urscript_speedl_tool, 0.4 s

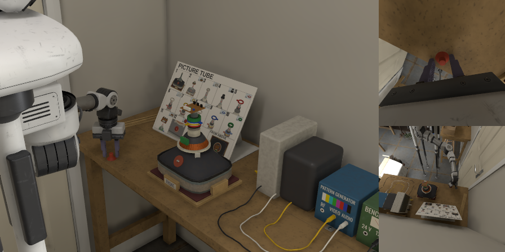R -293 853 1497, 0 100 0, 100 0 -5, 36. Base. Camera 1635, 0 44 90, 100 0 0

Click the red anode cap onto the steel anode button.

speedl(in_tool([0.000, 0.000, 0.000, 0.00, 0.00, 0.00]), a=5)
rq_move(255)
set_base([0.000, 0.000, 0.000])
